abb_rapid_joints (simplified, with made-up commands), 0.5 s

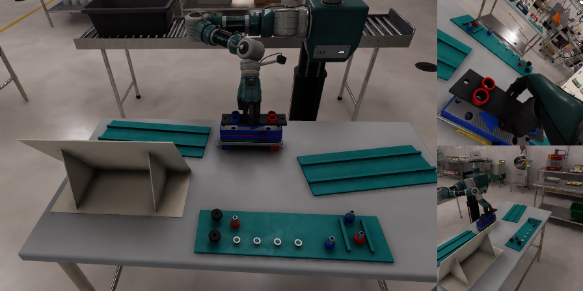R joints 111 93 -110 137 61 -64 50, 419 -288 149, 3 1 -100, 100 0 3, 50, tips 14 16 125, 23 80 125, 6 80 125, -10 43 56, -22 41 51. Torso joints 699. Base. Camera 1254 -325 751, -75 -8 -66, -7 100 -4
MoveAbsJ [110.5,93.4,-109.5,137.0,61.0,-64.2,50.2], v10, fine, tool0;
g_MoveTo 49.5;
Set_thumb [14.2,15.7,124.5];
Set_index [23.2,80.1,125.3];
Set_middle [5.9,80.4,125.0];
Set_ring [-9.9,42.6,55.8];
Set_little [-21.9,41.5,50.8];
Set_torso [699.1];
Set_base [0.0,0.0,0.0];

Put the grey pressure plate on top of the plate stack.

MoveAbsJ [109.7,98.6,-108.5,139.4,61.8,-64.5,46.8], v50, fine, tool0;
g_MoveTo 34.7;
Set_thumb [17.9,56.5,111.1];
Set_index [21.5,57.1,120.4];
Set_middle [5.4,59.4,118.9];
Set_ring [-10.0,42.5,55.9];
Set_little [-21.4,41.5,51.1];
Set_base [0.0,-0.1,0.0];
